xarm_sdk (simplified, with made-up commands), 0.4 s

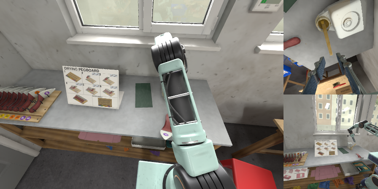R 646 -49 221, -11 -48 -87, 97 -25 1, 40. Base. Head 6 49. Camera -2 143 762, 66 7 -75, 10 -99 0
arm.set_servo_cartesian([645.8, -48.6, 221.0, 179.4, 29.6, 75.4])
arm.set_gripper_position(244)
base.move(0.0, 0.0, 0.0)
head.move(5.8, 48.8)

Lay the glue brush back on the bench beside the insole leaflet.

arm.set_servo_cartesian([646.8, -48.5, 225.6, 179.5, 29.7, 75.5])
base.move(0.0, 0.1, 0.0)
head.move(5.6, 48.7)
